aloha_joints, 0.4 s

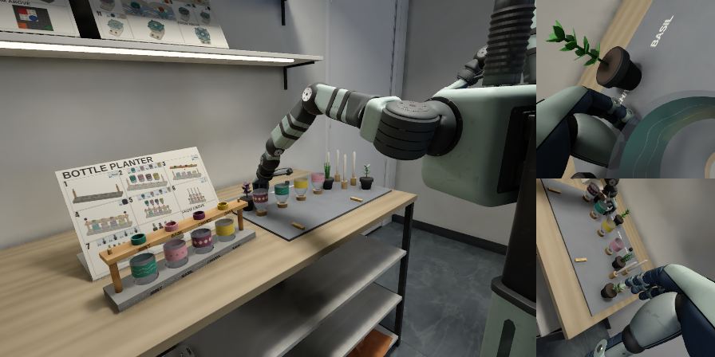R joints 170 -9 -46 121 -69 -34 -42, 389 -236 1132, 1 0 -100, 64 76 1, 81, tips 13 -10 103, 18 89 104, 3 90 105, -11 90 102. L joints 109 8 -23 71 -15 0 8, 637 377 828, -1 4 -100, -98 -20 0, 13, tips 12 -26 104, 20 -51 106, 5 -52 105, -8 -28 56. Torso joints 711. Base. Camera -389 629 1218, 93 -25 -28, -28 -96 -5
[1.900, 0.134, -0.394, 1.247, -0.265, 0.008, 0.136, 0.16, 0.012, -0.026, 0.104, 0.020, -0.051, 0.106, 0.005, -0.052, 0.105, -0.008, -0.028, 0.056, 2.963, -0.151, -0.798, 2.116, -1.199, -0.592, -0.732, 1.00, 0.013, -0.010, 0.103, 0.018, 0.089, 0.104, 0.003, 0.090, 0.105, -0.011, 0.090, 0.102, 0.711, 0.000, 0.000, 0.000]

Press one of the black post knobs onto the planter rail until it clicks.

[1.973, 0.121, -0.406, 1.296, -0.265, -0.020, 0.138, 0.00, 0.016, -0.052, 0.093, 0.018, -0.037, 0.100, 0.004, -0.040, 0.099, -0.007, -0.028, 0.056, 2.964, -0.151, -0.800, 2.118, -1.200, -0.593, -0.734, 1.00, 0.013, -0.010, 0.103, 0.018, 0.089, 0.104, 0.003, 0.090, 0.105, -0.011, 0.090, 0.102, 0.711, 0.000, 0.000, 0.000]
